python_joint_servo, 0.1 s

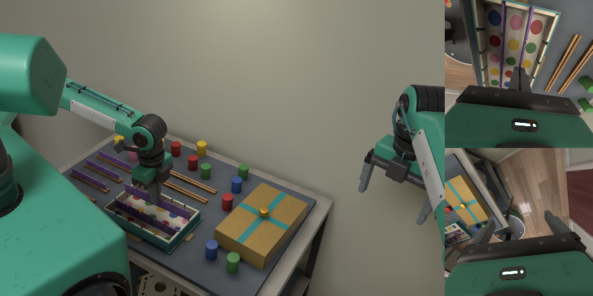R joints 101 46 -84 86 -84 103 -139, 647 -302 315, 0 0 -100, 0 -100 0, 110. L joints 86 54 -101 121 81 -76 -9, 478 225 76, 1 -5 -100, 97 22 0, 2. Torso joints 622. Base. Camera -39 -472 858, 61 55 -58, 70 -72 5
right.servo_j([1.755, 0.798, -1.475, 1.496, -1.459, 1.806, -2.424])
right.gripper.move(0.110)
left.servo_j([1.499, 0.951, -1.765, 2.115, 1.410, -1.326, -0.163])
left.gripper.move(0.002)
torso.move(0.622)
base.move(0.000, 0.000, 0.000)

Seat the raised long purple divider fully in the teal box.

left.servo_j([1.499, 0.934, -1.772, 2.106, 1.407, -1.345, -0.154])
left.gripper.move(0.000)
